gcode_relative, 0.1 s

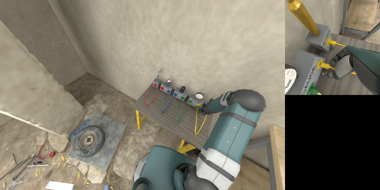R 661 -64 52, 61 48 -63, -10 -74 -66, 13, tips 15 27 124, 15 67 125, 7 44 66. Base. Camera 7 207 856, 55 28 -79, 45 -89 0

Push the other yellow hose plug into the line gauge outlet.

G91 G1 X-0.3 Y0.1 Z-0.4 A0.0 B-0.2 C0.1 S13.1
M100 (middle) 0.0 0.2 -0.9
